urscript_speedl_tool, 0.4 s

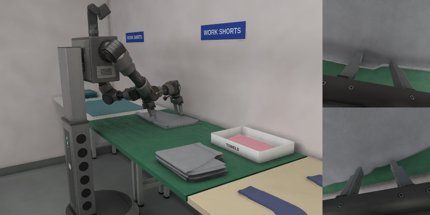R 119 516 2193, 18 98 10, -47 0 89, 60. L -74 517 2094, 27 95 15, 46 1 -89, 60. Base. Camera 566, -1 21 98, 100 3 0

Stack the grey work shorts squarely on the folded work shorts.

speedl(in_tool([0.005, 0.007, 0.023, 0.00, 0.00, 0.02]), a=5) # right
rq_move(116) # right
speedl(in_tool([-0.006, -0.008, 0.021, 0.00, 0.00, 0.00]), a=5) # left
rq_move(116) # left
set_base([0.000, 0.000, 0.000])
